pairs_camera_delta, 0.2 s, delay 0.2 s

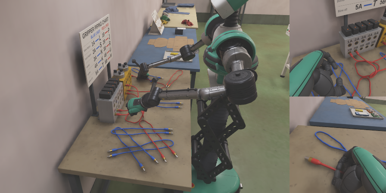R -52 -149 1803, -44 61 65, 47 -46 75, 0, tips 19 38 106, 19 53 108, 7 44 67, -10 40 60, -21 40 54. L -35 69 1100, 10 48 87, 98 11 -17, 13, tips 18 -27 106, 17 -67 108, 6 -43 74, -10 -40 66, -22 -39 59. Base. Camera 818, 0 -85 -53

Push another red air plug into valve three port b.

R: position x=+16 y=-6 z=-13 rotation rx=+0.1 ry=-4.7 rz=-3.0 thumb thumb_x=+2 thumb_y=+20 thumb_z=-13 index index_x=+4 index_y=-18 index_z=-13 middle middle_x=+0 middle_y=+1 middle_z=-4 ring ring_x=+0 ring_y=+2 ring_z=-4 little little_x=+0 little_y=+1 little_z=-2 | L: position x=+0 y=+0 z=+0 grip=+1 thumb thumb_x=+0 thumb_y=+0 thumb_z=+0 index index_x=+0 index_y=+0 index_z=+0 middle middle_x=+0 middle_y=+0 middle_z=+0 ring ring_x=+0 ring_y=+0 ring_z=+0 little little_x=+0 little_y=+0 little_z=+0 | base forward=+0 left=+0 turn_left=+0.0
